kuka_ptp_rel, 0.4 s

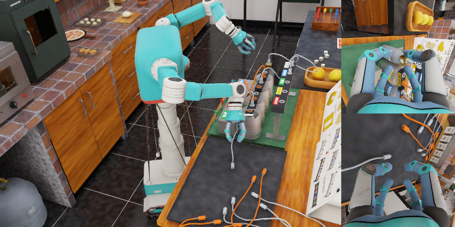R joints 88 108 -100 118 -111 95 -12, 310 -623 137, -12 -61 -78, -74 -47 48, 36, tips 0 -25 123, 25 0 123, 0 25 123, -24 0 123. L joints 102 37 -75 105 -119 80 119, 521 10 238, 69 -15 -71, 68 47 56, 36, tips 0 25 123, 25 0 123, 0 -25 123, -25 0 123. Torso joints 451. Base. Camera 98 -1744 1138, -4 81 -59, 99 -4 -11

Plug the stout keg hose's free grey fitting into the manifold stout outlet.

R: PTP_REL {A1 -6.26, A2 -4.52, A3 -2.67, A4 -4.76, A5 -0.52, A6 -6.65, A7 4.48}
R: GRIP(36.6)
L: PTP_REL {A1 -0.01, A2 0.06, A3 0.01, A4 0.08, A5 0.00, A6 0.00, A7 0.02}
L: GRIP(36.2)
